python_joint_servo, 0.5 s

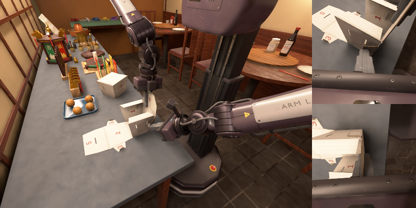R joints 86 18 -124 113 -48 -25 89, 339 -10 859, 14 17 -98, -99 3 -14, 1. L joints 41 61 -107 107 11 1 -136, 360 92 821, 39 -72 -58, -88 -48 1, 0. Torso joints 816. Base. Camera 544 431 1237, -39 -69 -61, -88 48 2
right.servo_j([1.493, 0.313, -2.163, 1.972, -0.833, -0.440, 1.546])
right.gripper.move(0.001)
left.servo_j([0.722, 1.068, -1.860, 1.864, 0.188, 0.016, -2.377])
left.gripper.move(0.000)
torso.move(0.816)
base.move(0.000, 0.000, 0.000)

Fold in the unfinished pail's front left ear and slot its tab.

right.servo_j([1.493, 0.312, -2.163, 1.971, -0.833, -0.438, 1.544])
right.gripper.move(0.000)
left.servo_j([0.730, 1.041, -1.849, 1.858, 0.174, -0.005, -2.365])
left.gripper.move(0.001)
